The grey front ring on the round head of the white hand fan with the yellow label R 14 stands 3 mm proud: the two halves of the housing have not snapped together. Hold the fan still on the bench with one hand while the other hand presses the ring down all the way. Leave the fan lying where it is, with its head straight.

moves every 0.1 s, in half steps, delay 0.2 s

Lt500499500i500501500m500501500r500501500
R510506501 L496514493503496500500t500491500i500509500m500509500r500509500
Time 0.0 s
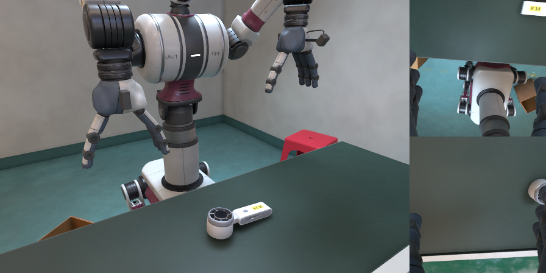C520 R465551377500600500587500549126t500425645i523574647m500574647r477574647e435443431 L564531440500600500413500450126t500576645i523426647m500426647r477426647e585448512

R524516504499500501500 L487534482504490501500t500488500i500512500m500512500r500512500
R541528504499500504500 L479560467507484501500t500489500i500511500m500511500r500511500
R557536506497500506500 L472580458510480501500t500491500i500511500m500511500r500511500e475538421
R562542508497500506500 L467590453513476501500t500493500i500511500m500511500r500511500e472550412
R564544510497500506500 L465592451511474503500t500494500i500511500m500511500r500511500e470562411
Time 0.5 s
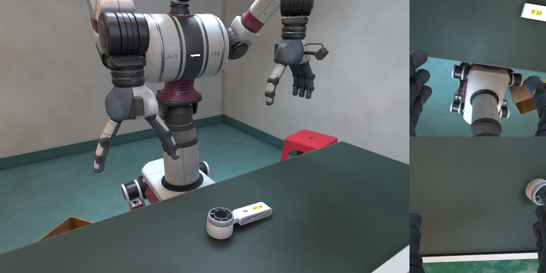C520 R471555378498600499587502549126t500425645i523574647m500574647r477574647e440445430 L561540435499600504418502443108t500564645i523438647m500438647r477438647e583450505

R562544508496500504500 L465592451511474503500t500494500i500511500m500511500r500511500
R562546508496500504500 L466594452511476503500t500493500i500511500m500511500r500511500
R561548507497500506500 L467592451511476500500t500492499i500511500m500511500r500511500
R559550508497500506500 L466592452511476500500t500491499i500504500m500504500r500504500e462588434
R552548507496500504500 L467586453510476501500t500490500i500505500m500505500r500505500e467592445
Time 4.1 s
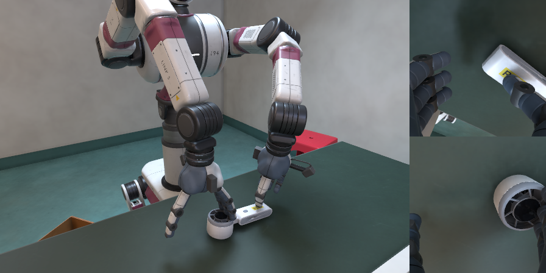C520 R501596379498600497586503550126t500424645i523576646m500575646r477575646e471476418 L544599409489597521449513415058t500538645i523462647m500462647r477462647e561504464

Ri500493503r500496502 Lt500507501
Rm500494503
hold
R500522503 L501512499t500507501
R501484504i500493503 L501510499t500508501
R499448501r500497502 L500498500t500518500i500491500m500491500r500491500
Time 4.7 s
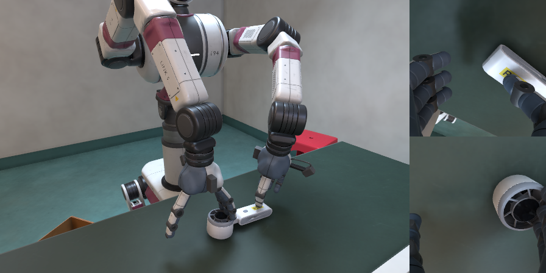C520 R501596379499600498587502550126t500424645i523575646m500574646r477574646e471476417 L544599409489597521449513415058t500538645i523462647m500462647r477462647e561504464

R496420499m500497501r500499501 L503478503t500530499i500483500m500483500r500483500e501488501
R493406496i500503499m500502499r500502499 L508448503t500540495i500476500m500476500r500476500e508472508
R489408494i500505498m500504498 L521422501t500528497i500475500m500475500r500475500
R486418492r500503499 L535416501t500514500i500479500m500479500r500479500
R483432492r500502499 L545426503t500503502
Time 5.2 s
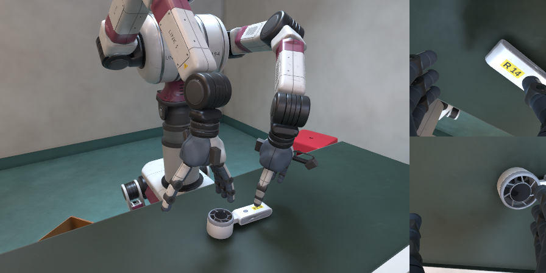C520 R500578379489599493587513548126t500424645i523570648m500570648r477572648e474465426 L546591409489597523449515415106t500567644i523443647m500443647r477443647e562499465

R487450493 L545442500t500500501i500494499m500494499r500494499
R492468494e496484513 L538458501t500500501
R496486496e501494507 L524476501
hold
hold
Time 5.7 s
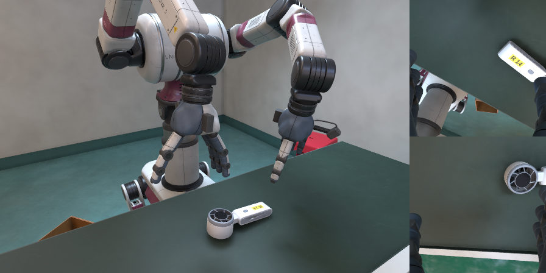C520 R497563377488599493586514548126t500424645i523574647m500574647r477574647e468455431 L556574409489597523449515415126t500576645i523426646m500426646r477426646e567488469

hold
hold
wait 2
R500506500 L500506500
hold
L501506499
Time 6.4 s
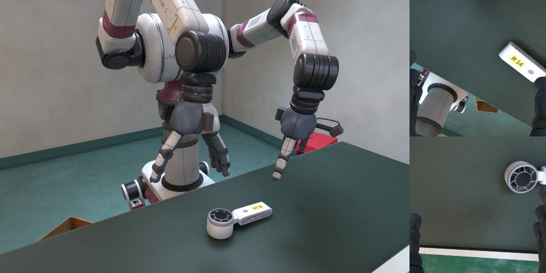C520 R497563377488599493586514548126t500424645i523574647m500574647r477574646e468454431 L556573409489597524449515415126t500576645i523426646m500426646r477426646e567488469

hold
hold
hold
hold
hold
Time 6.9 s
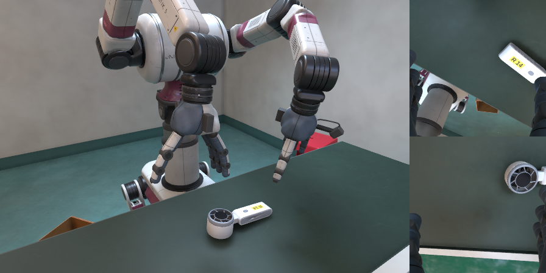C520 R497563377488599493586514548126t500424645i523574647m500574647r477574646e468455431 L557574409489597524449515415126t500576645i523426646m500426646r477426646e567488469

hold
hold
hold
hold
hold
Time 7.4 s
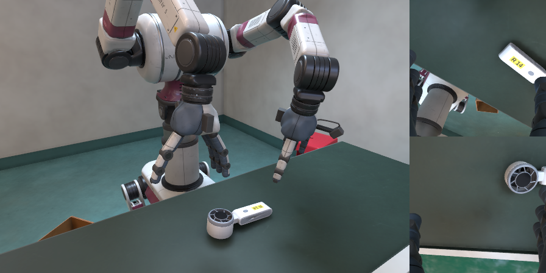C520 R497563377488599493586514548126t500424645i523574647m500574647r477574646e468455431 L557574409489597524449515415126t500576645i523426646m500426646r477426646e567488469

done
